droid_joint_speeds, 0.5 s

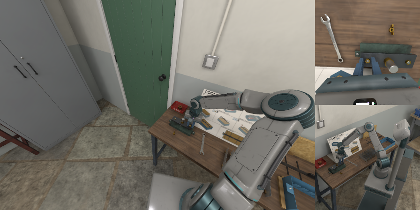R joints 42 47 60 113 -53 53 -117, 521 18 71, -1 0 -100, 29 96 0, 22. Torso joints 492. Base. Camera 5 166 710, 72 14 -67, 19 -98 0

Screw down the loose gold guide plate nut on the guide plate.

[0.10, 0.16, 0.19, 0.00, -0.17, 0.15, -0.95, 0.80, 0.000, 0.000, 0.000, 0.000]
